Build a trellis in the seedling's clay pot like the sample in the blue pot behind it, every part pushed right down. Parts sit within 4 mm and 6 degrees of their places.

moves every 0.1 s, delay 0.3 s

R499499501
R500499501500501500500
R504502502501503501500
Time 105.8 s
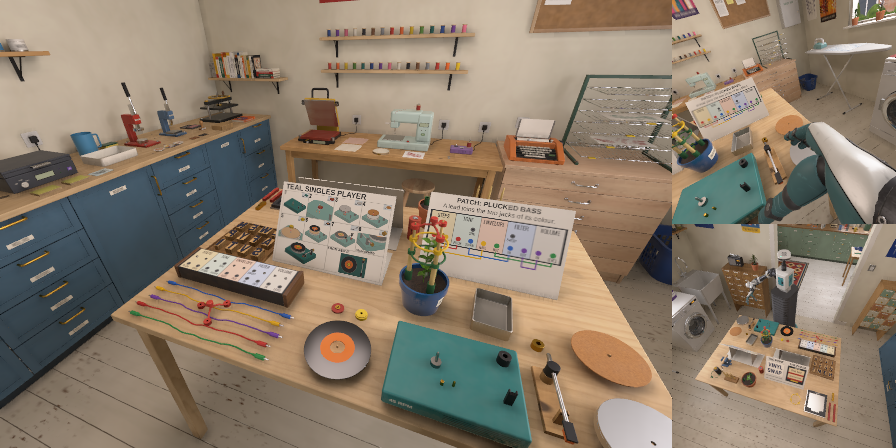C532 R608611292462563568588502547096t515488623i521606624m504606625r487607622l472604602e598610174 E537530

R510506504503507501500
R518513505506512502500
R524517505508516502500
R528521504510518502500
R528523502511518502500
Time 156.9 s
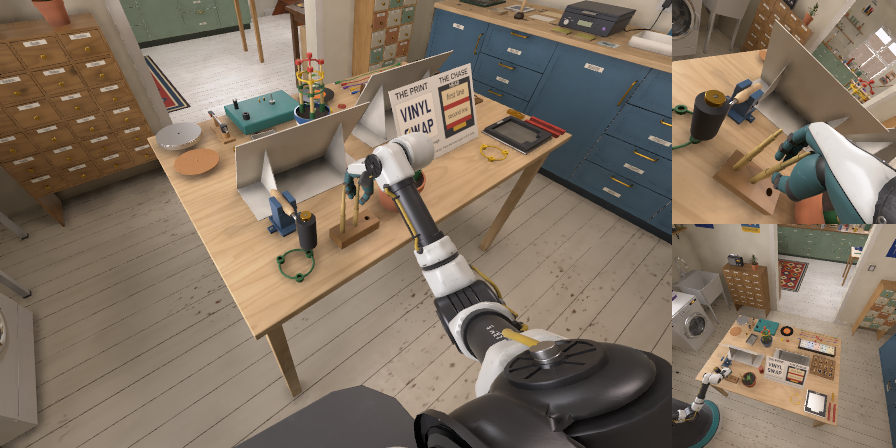C549 R515634390496600505434494575014t515533624i524561625m506562625r490540566l478539560e557618301 E473547

Rt500504500i500495500m500496500
Rt500504500i500494500m500496500
Rt500502499i499499499m500500499
Rt500506498i499498499m500498499r500500498l500500499
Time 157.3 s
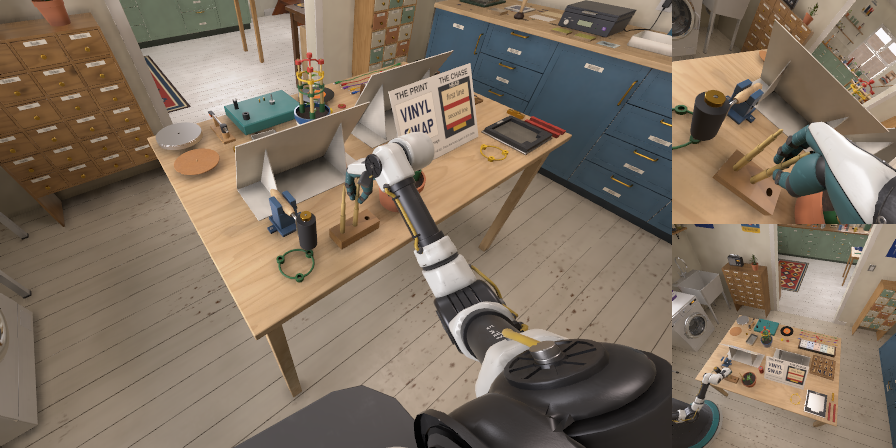C549 R515634390496600505434494575005t515537625i524556626m506558625r490540566l478539560e557618301 E473547

Rt501508497i499498498r500500497l501500497
Rt500505498r500500497
Ri499497499r500500497l501501497
Rt500504499r500500497
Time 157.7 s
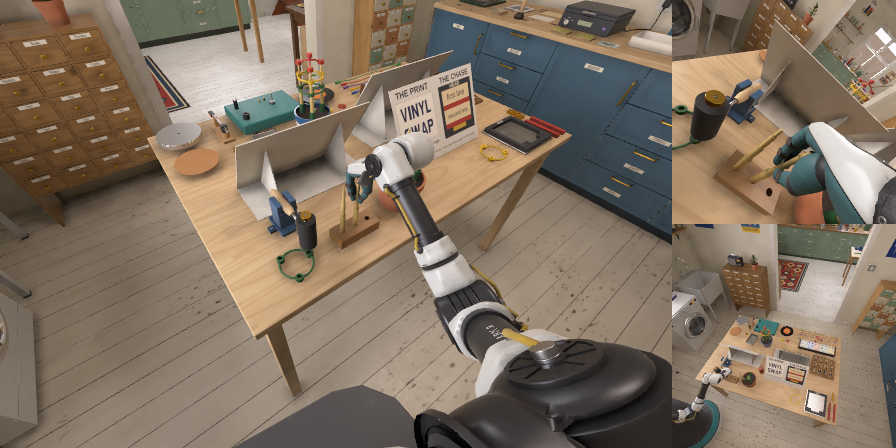C549 R515634390496600505434494575003t515538624i524555626m506558625r490540564l479539558e557618301 E473547

Rr500501498l500501498
hold
hold
R499490499r500501499
R499481499
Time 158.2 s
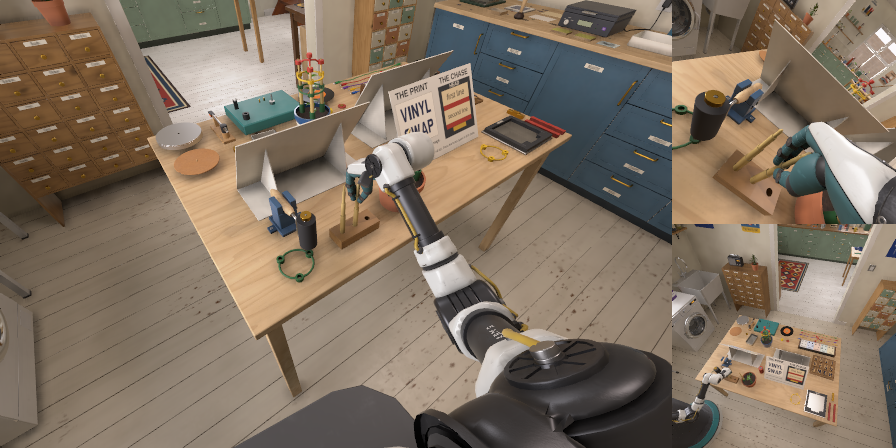C549 R515634390496600505434494575003t515538624i523554625m506557625r490541561l479540555e557618301 E473547

R499472499
R500468498
R500459498i501500500m500496498
R500452499
R499445499500501500500t500505499l500500499
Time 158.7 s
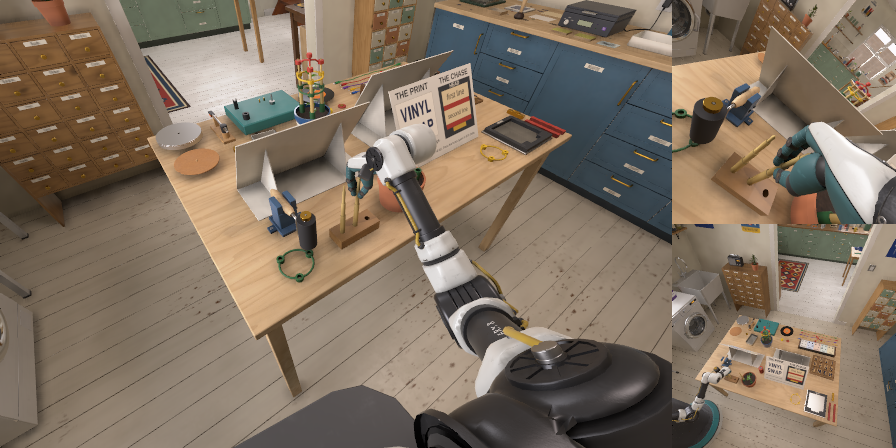C549 R515627390496600505434494575002t515538624i523553625m507558626r490541560l479540555e557615304 E473547

R500442500i499500500m499496498r499500499
R502441501500502500500t500505498
R505441503500503500500
R509442506500505500500
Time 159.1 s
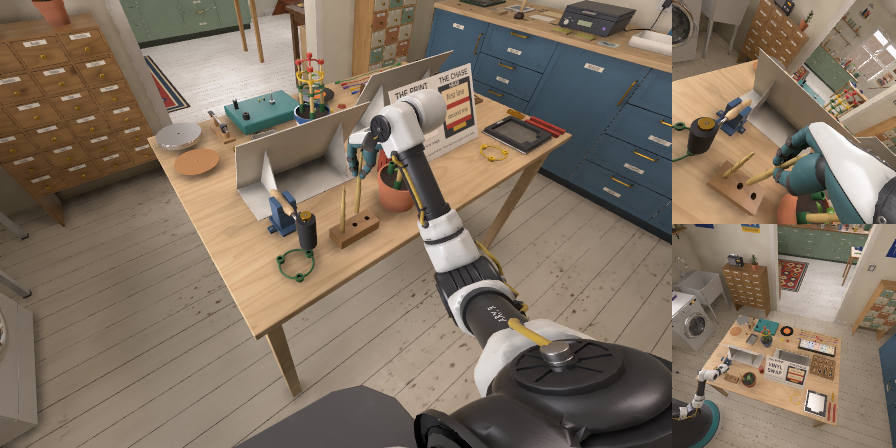C549 R515608390496600505435494576002t516538624i524553625m507558625r490541560l479540554e555608312 E473547

R513444509500506500500
R518447513500509499500t499505499
R523449516500512499500
R528456520500515500500m500496498r500501499
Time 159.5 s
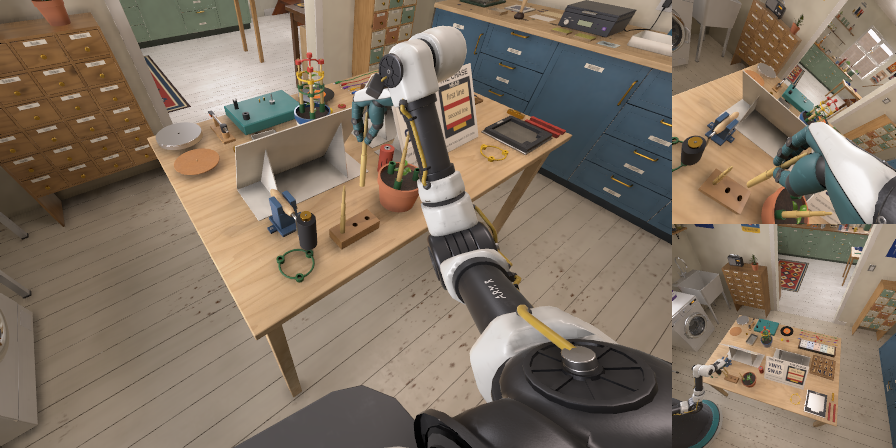C549 R518585392496600505439494579002t516538624i523553625m506557625r490541559l478540554e550595322 E473547

R532461523500517500500t499506498i500499500m500495498l500501499
R535469525500518500500r500501499
R536476526500518499500i500498499
R537485527501519499500r500500499
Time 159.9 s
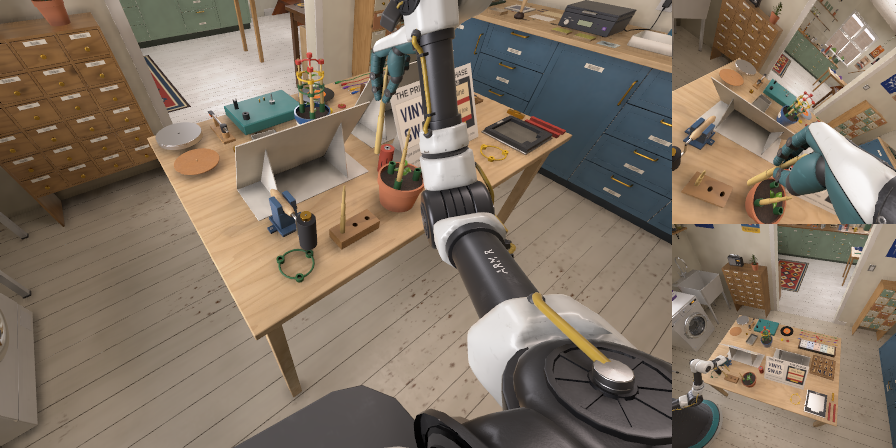C549 R528566400497600505453494588002t516538624i523554625m506558625r490542559l478540553e546580329 E473547

R537491527501519499500
R538501527501519499500
R537511527501519499500
R533526524501517499500
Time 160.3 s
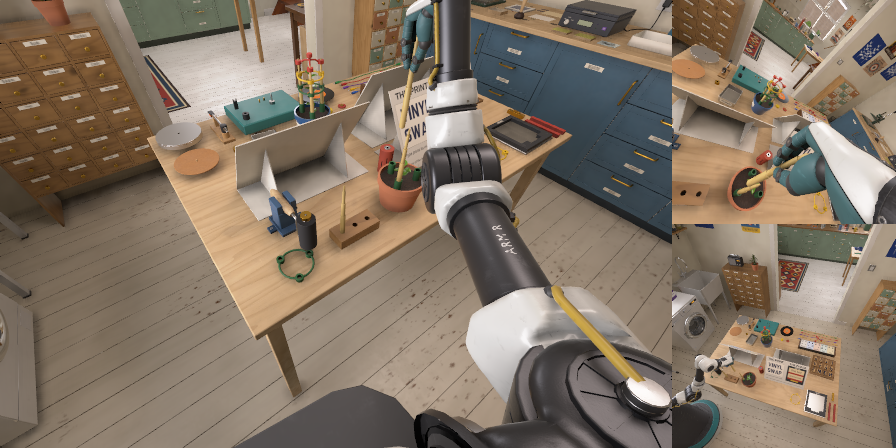C549 R543558411498600505477495597002t516539624i524553625m506558625r490542558l478541553e545568332 E473547

R528538520501514499500
R520549514501510499500
R513553508501507499500i500500501m500494497
R506553503
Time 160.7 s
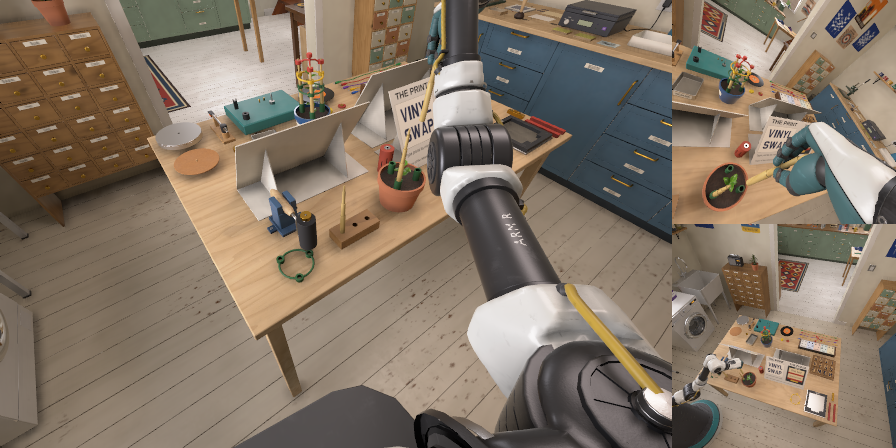C549 R557565422500600505501495600002t516539624i524553625m506558625r490542558l478541553e547566332 E473547

R502549500
R500541499501501500500
R500533498
R500524498
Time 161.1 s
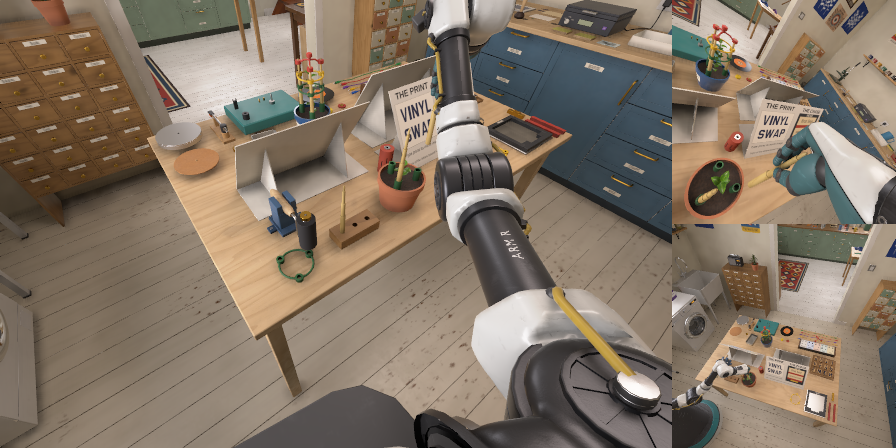C549 R562586425501600505509495599002t516538624i524553626m506557625r490542558l478541553e552579329 E473547

R500517498
R499508498
R499502498
hold
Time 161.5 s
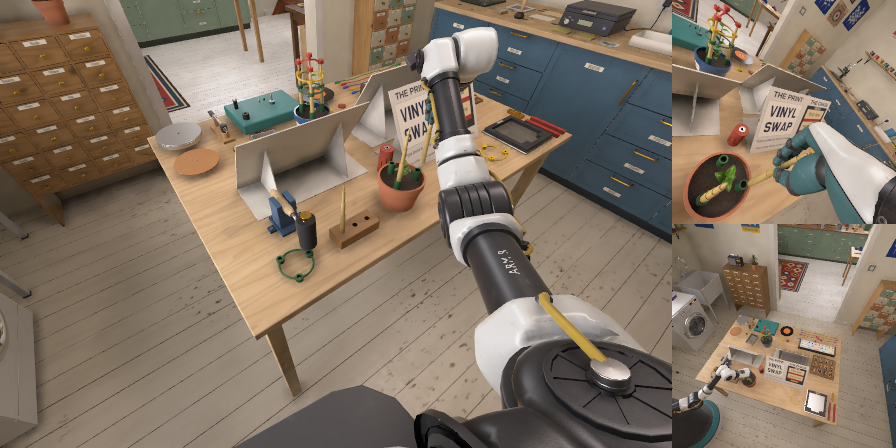C549 R562599425501600506510494599002t516538624i524553626m506557625r490542558l478541553e554586326 E473547

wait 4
R499499498500500501500
R499501499500500502500
R500502499499500503500
R500502499499500503500
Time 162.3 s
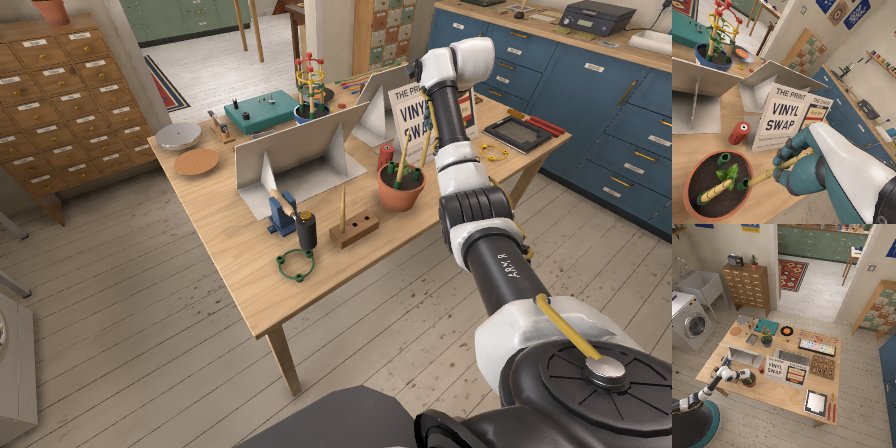C549 R562601425501600506510494599002t516538624i524553626m506557625r490542558l478541553e554587325 E473547

Rt498506498i500499499
R499499498
hold
hold
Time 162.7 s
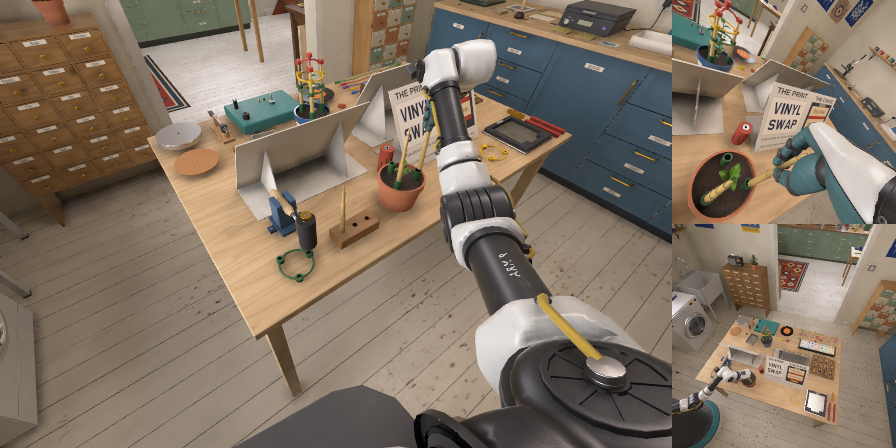C549 R562603426497600505510496599002t516538624i524553626m506557625r490542558l478541553e555586325 E473547

Rt498505499m500495498
Rt498504499i500501500m500496498r500500501
Rt499504499l501499501
hold
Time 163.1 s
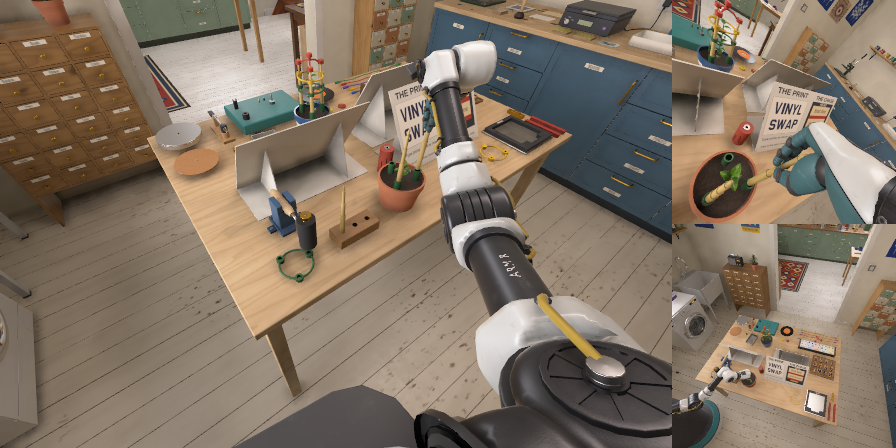C549 R562603426497600505510496599002t515538624i524553625m506557625r490542558l478541553e555586325 E473547

Rt499503499i499499500m500496499r500500501
Rl500500501
Rr500499501
hold
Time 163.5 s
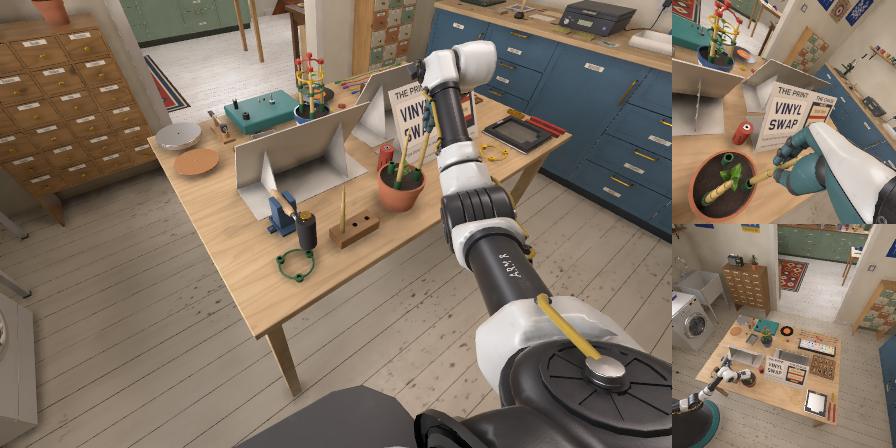C549 R562603426497600505510496599003t515538625i524554625m506558625r490542559l479540553e555586325 E473547

Rt500505498
hold
R499498499499500501500i500499499
R499498499497500501500m499496498r500501500
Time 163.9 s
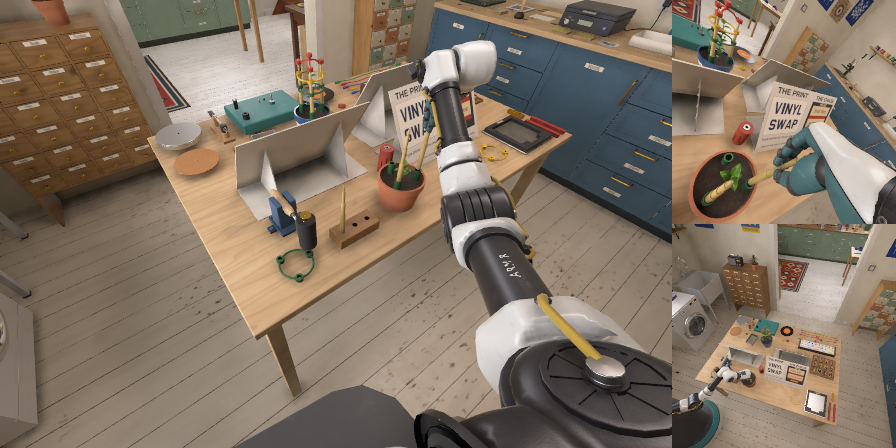C549 R562603426497600505510496599003t515537625i523553625m507557625r490541560l478540554e555586325 E473547

R499498499497500501500t500505499
Rr500500499l501500499
Rt500506499m500496498r500500499
hold
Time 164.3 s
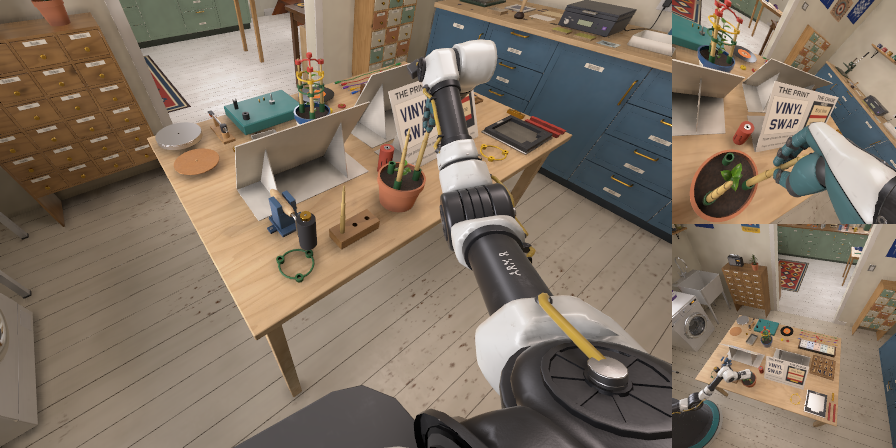C549 R562603426496600502510498599003t515537624i523553625m506557625r490542560l478540554e553584327 E473547

Ri500499500
Rt499506498
Rm500495498
Rr500501499
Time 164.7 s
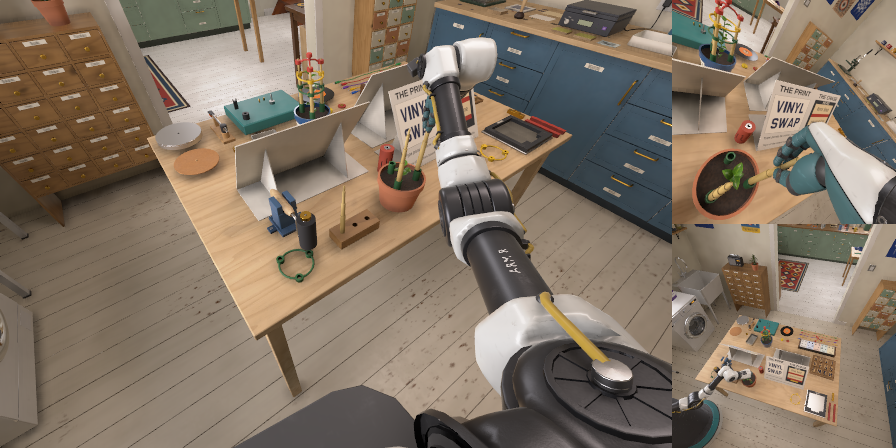C549 R562603426495600501510499599002t515538625i523553625m506557625r490542559l479540553e553584327 E473547

hold
hold
R500497498501500500500
hold
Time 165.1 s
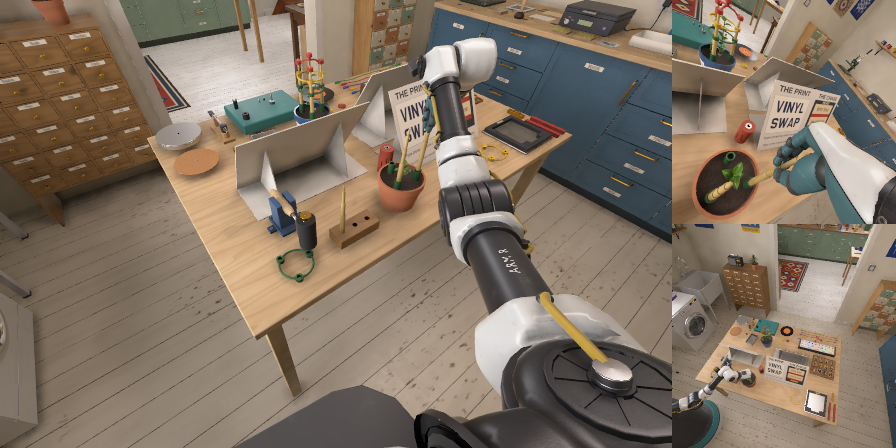C549 R562603426495600501510499599002t515538624i524553625m506557625r490542558l479540553e553584327 E473547

hold
hold
hold
hold
hold
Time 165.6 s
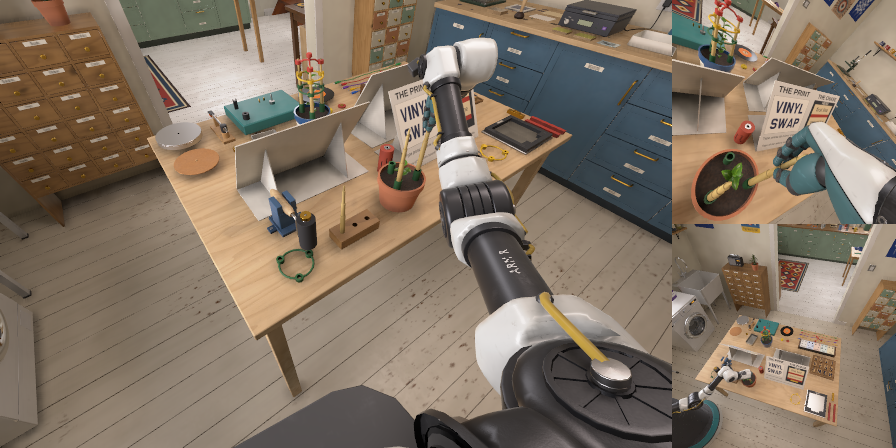C549 R562603426495600502510498599002t515538624i524553625m506557625r490542558l479540553e554584326 E473547

R499498498502500499500
R499499497502500498500
R499500497
R499499498501500499500
R499499498
R499500498
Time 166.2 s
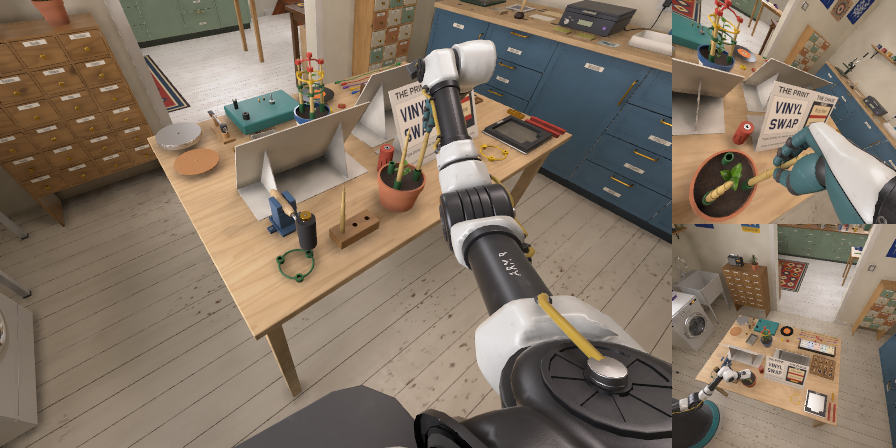C549 R562603426497600504510496599002t515538624i524553625m506557625r490542558l479540553e554586326 E473547

R500503498
R500505498
R500504498
hold
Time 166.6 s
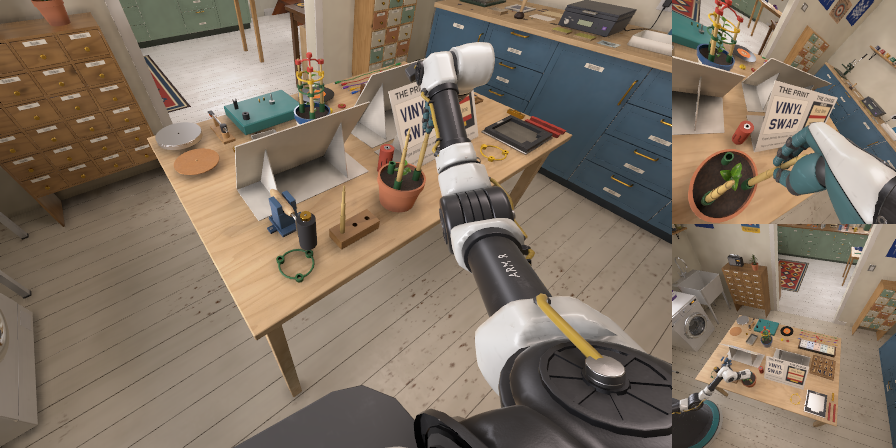C549 R562604426498600505510496599002t515538624i524553625m506557625r490542558l479540553e554587325 E473547

hold
R499498498
hold
hold
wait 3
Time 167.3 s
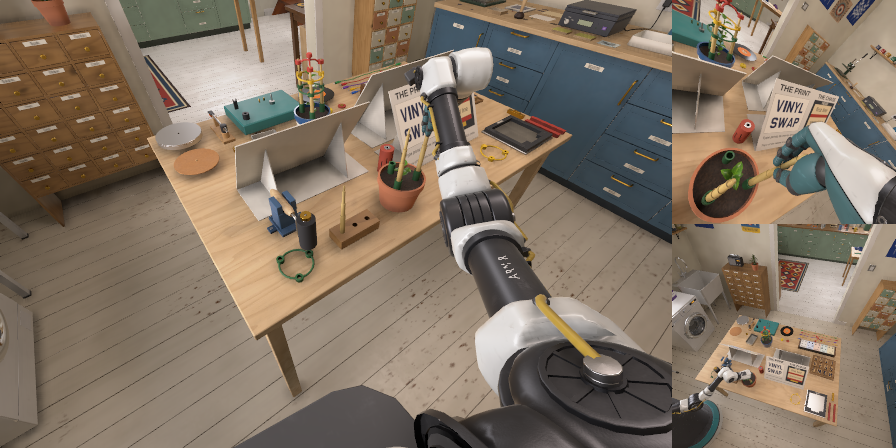C549 R562606426498600504510496599002t515538624i524553625m506557625r490542558l479540553e555588325 E473547

R499502498
R499507498
R500511499499500500500
R500512499
R500511498
R499509498
R500504498
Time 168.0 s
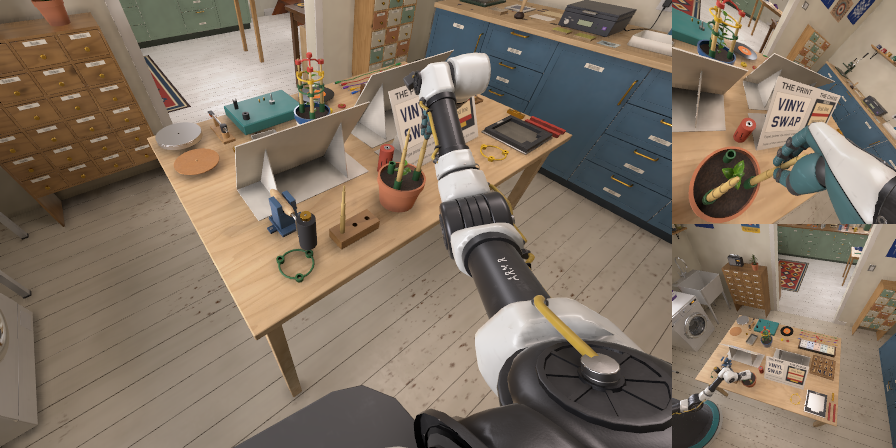C549 R562610426497600504510497599002t515538624i524553625m506557625r490542558l479540553e554589324 E473547

hold
Rm500494497l500501499
Rr500500499
hold
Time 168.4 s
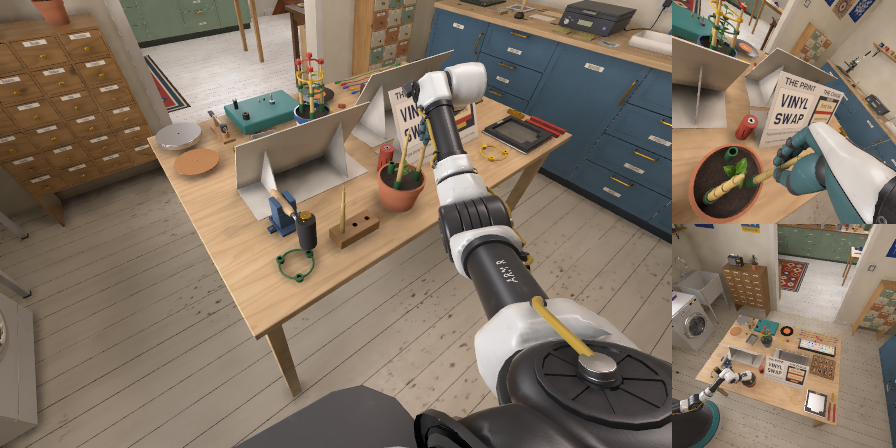C549 R562613426498600504510496599002t515538624i523553625m506557625r490542558l479540553e555590324 E473547

Rt500503499m500497499
R499499498t500501500i500501500m500500501r500500501l500499501
R499495498t500498500i500503500m500502500
R499488498t500496500i500505500m500504500
R500479498t500489499i501512500m500511499r500499502l500500501
R500472498t500488500i500514501m500512500r500499504l501499504
R500469498m500507500r500499505
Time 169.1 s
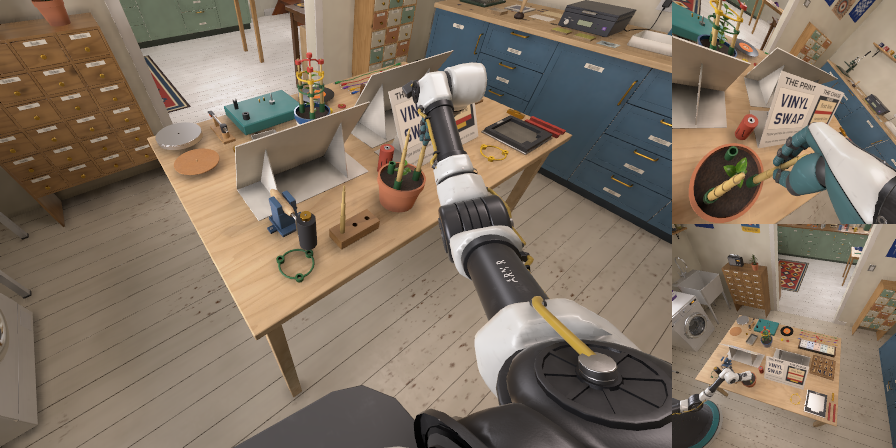C549 R562612426497600503510497599005t515536625i523554625m506559625r490542559l478540553e554590324 E473547

R499468498t500496500r500499505l501499504
R499468498500500501500t500499500l500500502
R499468498l500500502
R496467496500501503500
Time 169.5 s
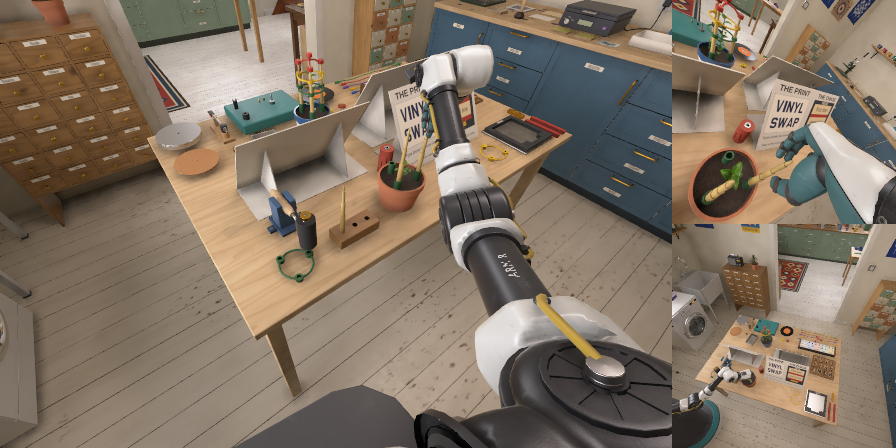C549 R562602426498600504510497599030t515525625i524568626m506570625r490541563l479539557e554584326 E473547

R489467492501502507500
R482471488502503512500
R478481485503504515500
R476489483502505517500
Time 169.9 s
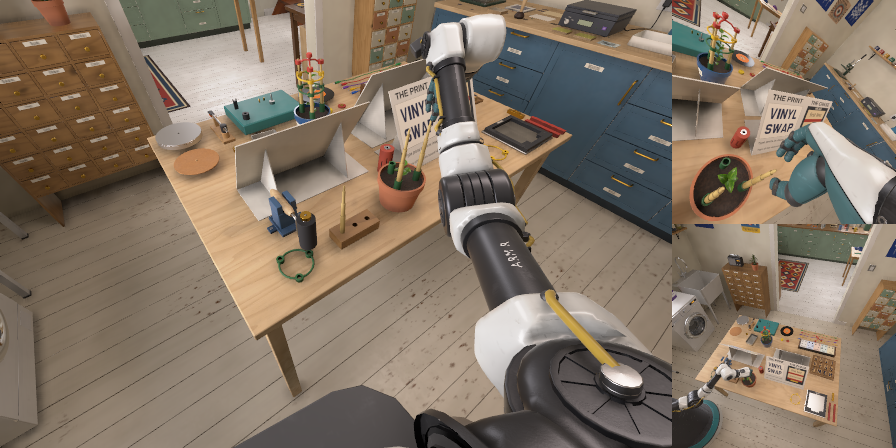C549 R561590425494600504511497599030t515524624i523569626m506570625r490540566l479539559e552579329 E473547

R475492483502506517500
R475492484502505517500
R474493484503505517500
R475493484503505518500
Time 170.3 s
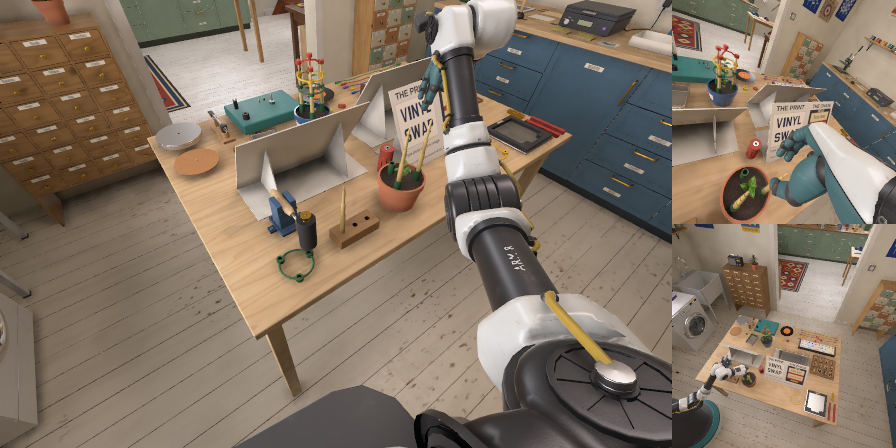C549 R552583420474596508518497598030t515524624i523569626m506570625r490540566l479539559e558585325 E473547

R474493483503505518500
R478493485502505516500
R482495488501504512500
R488496492501502508500
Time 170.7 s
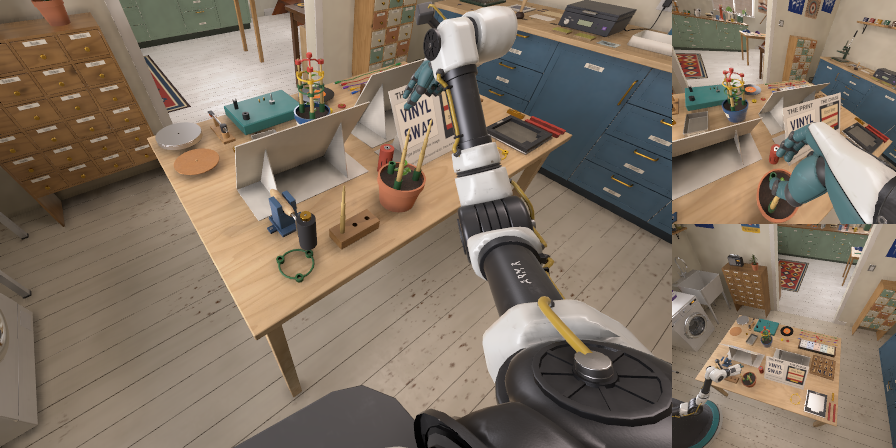C549 R541581414453587515526498596030t515524624i523569626m506570625r490540566l479539559e565591320 E473547

hold
hold
hold
hold
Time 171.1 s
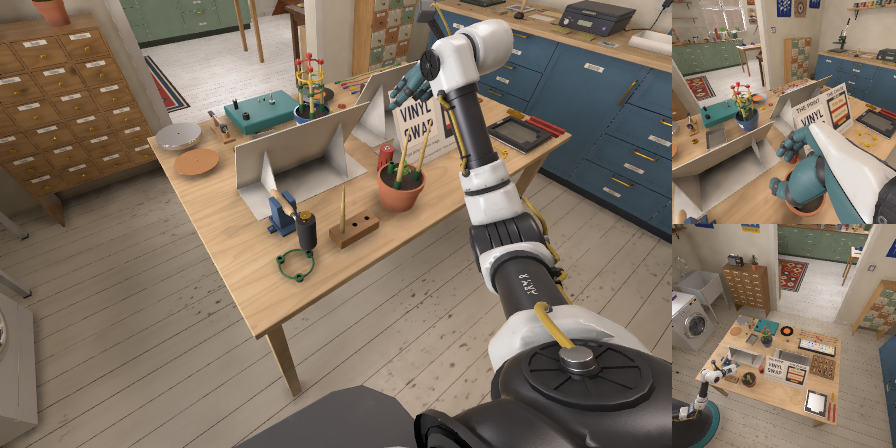C549 R534579411441579519531500595030t515524624i523569626m506570625r490540566l479539559e568594317 E473547

hold
B501497505
B506489518
B510480531
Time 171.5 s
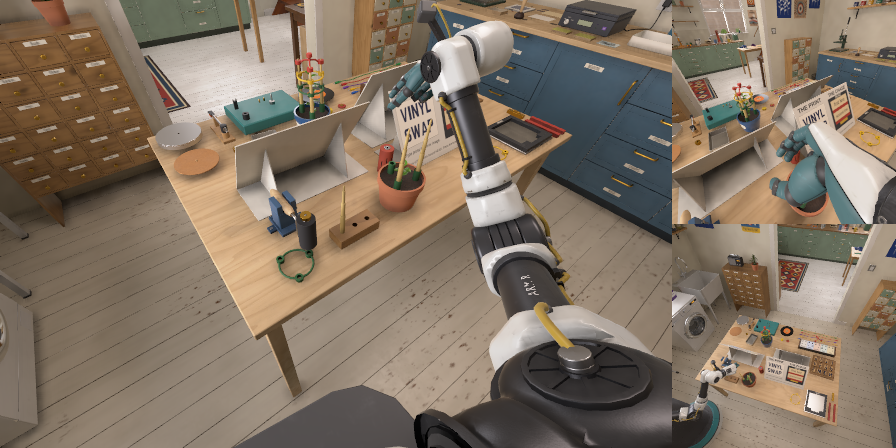C549 R534579411441579519531500595030t515524624i523569626m506570625r490540566l479539559e568594317 E473547

B512478534
B508485524
R497498499500500500500
hold
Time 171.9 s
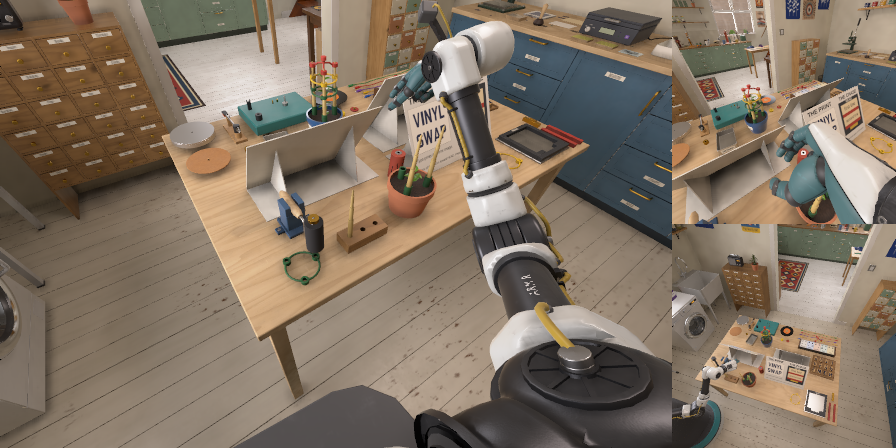C549 R534579411441579519531500595030t515524624i523569626m506570625r490540566l479539559e569594318 E473547

R494491489
hold
hold
hold
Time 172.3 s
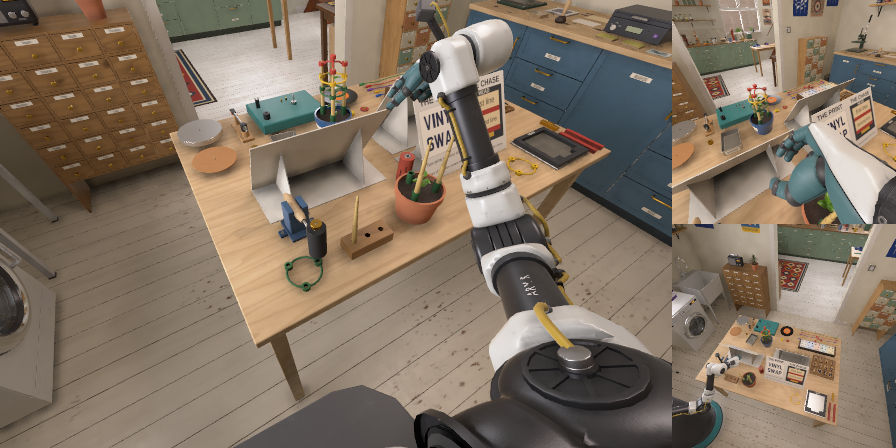C549 R533578410441579519530500595030t515524624i523569626m506570625r490540566l479539559e568594317 E473547

hold
hold
hold
hold
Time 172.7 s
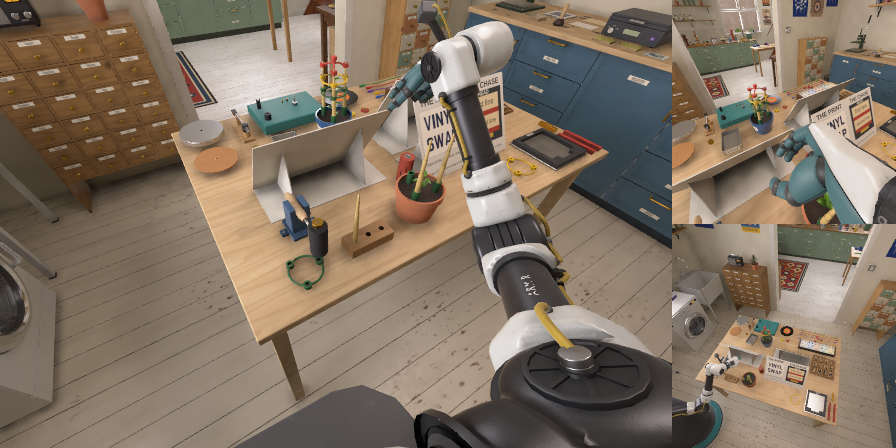C549 R534580411441579518531501595030t515524624i523569626m506570625r490540566l479539559e568594317 E473547

hold
R497502494501495497500
R494507489502491495500
R491510485503487493500
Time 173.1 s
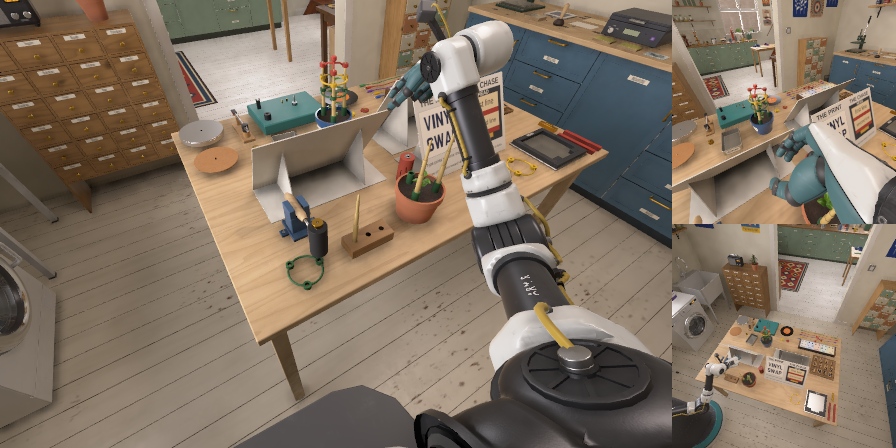C549 R534579411441579519531500595030t515524624i523569626m506570625r490540566l479539559e568594317 E473547

R490511483504485492500
R489511482504484491500
R489512481504484491500
R489512482503485491500
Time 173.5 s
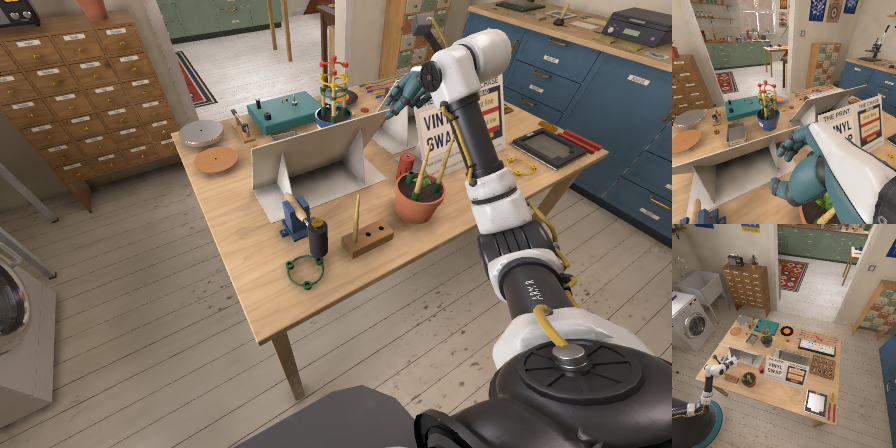C549 R531583406446583513515495599030t515524624i523569626m506570625r490540566l479539559e572596314 E473547

R489512482503485491500
R488512482503484491500
R489512481504484491500
R489512482504484491500
